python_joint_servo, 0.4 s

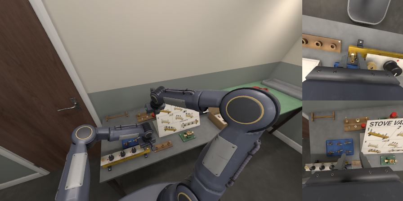R joints -10 13 2 105 -32 46 26, 497 -201 312, 39 1 -92, 1 -100 0, 42. L joints -9 83 50 86 -78 71 -88, 406 -129 59, 0 0 -100, -7 100 0, 27. Torso joints 573. Base. Head -20 39. Camera 54 -31 799, 73 -27 -63, -34 -94 0
right.servo_j([-0.166, 0.233, 0.028, 1.826, -0.564, 0.807, 0.453])
right.gripper.move(0.042)
left.servo_j([-0.157, 1.442, 0.873, 1.492, -1.365, 1.244, -1.541])
left.gripper.move(0.027)
torso.move(0.573)
base.move(0.000, 0.000, 0.000)
head.move(-0.348, 0.673)

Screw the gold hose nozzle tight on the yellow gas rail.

left.servo_j([-0.162, 1.422, 0.884, 1.495, -1.347, 1.258, -1.545])
head.move(-0.347, 0.673)
